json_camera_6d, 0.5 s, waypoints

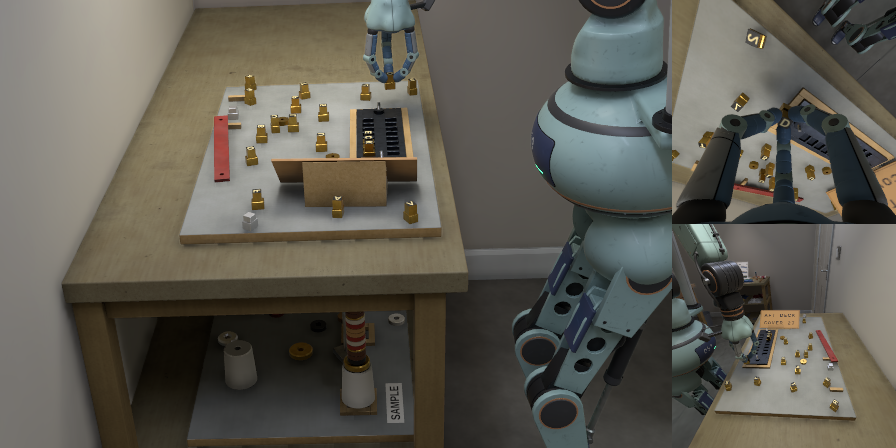R 99 -279 1787, 3 87 49, 9 49 -87, 11, tips 0 -11 146, 13 7 147, -13 7 147. Base. Camera 722, -4 -87 -49
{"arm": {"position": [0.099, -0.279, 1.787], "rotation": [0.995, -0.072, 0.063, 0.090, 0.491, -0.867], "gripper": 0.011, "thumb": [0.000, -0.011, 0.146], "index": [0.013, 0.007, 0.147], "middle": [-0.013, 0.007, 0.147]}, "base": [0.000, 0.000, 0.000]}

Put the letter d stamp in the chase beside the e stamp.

{"arm": {"position": [0.071, -0.231, 1.700], "rotation": [0.999, -0.035, -0.002, 0.015, 0.490, -0.872], "gripper": 0.000, "thumb": [0.000, -0.007, 0.144], "index": [0.005, 0.003, 0.143], "middle": [-0.004, 0.003, 0.143]}, "base": [0.000, 0.000, 0.000]}
